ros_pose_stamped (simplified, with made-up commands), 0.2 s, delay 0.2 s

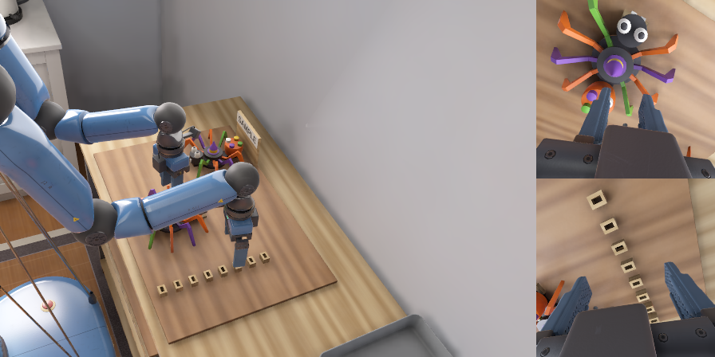R 532 -285 113, 0 0 -100, -22 -97 0, 94. L 458 -38 119, 1 0 -100, -26 96 -1, 38. Camera 117 -1018 1119, 40 62 -67, 88 -45 12
right_pose: {position: {x: 0.5315, y: -0.2847, z: 0.1131}, orientation: {x: 0.994, y: -0.112, z: 0.000, w: 0.001}}
right_gripper: {position: 0.0936}
left_pose: {position: {x: 0.4576, y: -0.0381, z: 0.1189}, orientation: {x: -0.133, y: 0.991, z: -0.003, w: 0.003}}
left_gripper: {position: 0.0376}

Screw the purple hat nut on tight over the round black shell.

right_pose: {position: {x: 0.5319, y: -0.2843, z: 0.1130}, orientation: {x: 0.994, y: -0.112, z: 0.000, w: 0.001}}
left_pose: {position: {x: 0.5077, y: 0.0616, z: 0.1140}, orientation: {x: -0.431, y: 0.902, z: 0.001, w: 0.000}}
left_gripper: {position: 0.0776}
